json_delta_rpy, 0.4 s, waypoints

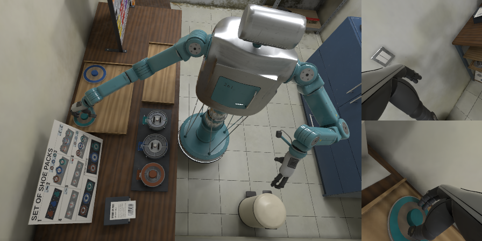R 372 -756 39, 0 -1 -100, 26 -97 2, 50, tips 15 14 124, 24 79 125, 6 79 125. L 445 251 270, 0 0 -100, -100 0 0, 96, tips 15 12 123, 21 -106 124, 4 -106 125. Base. Camera 766 -179 1176, -43 -3 -90, -27 96 9

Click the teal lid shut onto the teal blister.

{"right": {"position": {"x": 0.4, "y": 0.6, "z": -7.4}, "rotation": {"roll": 0.1, "pitch": -0.2, "yaw": 0.1}, "grip": 0.46, "thumb": {"thumb_x": 0.0, "thumb_y": 5.0, "thumb_z": 0.0}, "index": {"index_x": 0.0, "index_y": -5.0, "index_z": 0.0}, "middle": {"middle_x": 0.0, "middle_y": -5.0, "middle_z": 0.0}}, "left": {"position": {"x": 0.0, "y": 0.1, "z": 0.0}}, "base": {"forward": 0.2, "left": 0.2, "turn_left": 0.0}}
